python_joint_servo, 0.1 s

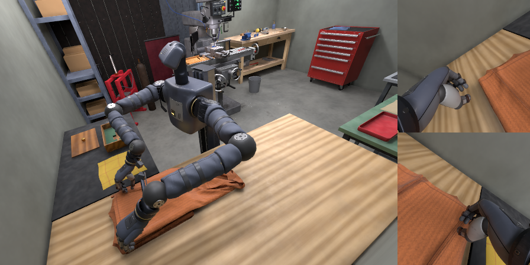R joints 89 0 -103 89 50 -82 112, 538 111 866, 5 11 -99, 98 -21 3, 14, tips 15 32 124, 21 62 125, 4 62 125, -13 62 122, -28 64 109. L joints 107 69 -111 86 100 -46 5, 606 397 957, 0 -12 -99, -98 21 -3, 15, tips 15 -32 125, 21 -62 126, 4 -62 126, -12 -62 122, -27 -64 109. Torso joints 635. Base. Camera 584 796 1576, -49 -64 -59, -75 66 -10
right.servo_j([1.555, -0.003, -1.803, 1.555, 0.867, -1.424, 1.947])
right.gripper.move(0.014)
right.move_thumb(0.015, 0.032, 0.124)
right.move_index(0.021, 0.062, 0.125)
right.move_middle(0.004, 0.062, 0.125)
right.move_ring(-0.013, 0.062, 0.122)
right.move_little(-0.028, 0.064, 0.109)
left.servo_j([1.864, 1.196, -1.932, 1.507, 1.746, -0.810, 0.092])
left.gripper.move(0.015)
left.move_thumb(0.015, -0.032, 0.125)
left.move_index(0.021, -0.062, 0.126)
left.move_middle(0.004, -0.062, 0.126)
left.move_ring(-0.012, -0.062, 0.122)
left.move_little(-0.027, -0.064, 0.109)
torso.move(0.635)
base.move(0.000, 0.000, 0.000)

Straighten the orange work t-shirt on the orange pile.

right.servo_j([1.551, -0.005, -1.805, 1.550, 0.862, -1.419, 1.947])
right.move_index(0.021, 0.061, 0.125)
right.move_middle(0.004, 0.061, 0.125)
left.servo_j([1.880, 1.200, -1.939, 1.494, 1.765, -0.824, 0.068])
left.move_middle(0.004, -0.061, 0.125)
left.move_ring(-0.012, -0.063, 0.121)
left.move_little(-0.027, -0.065, 0.109)
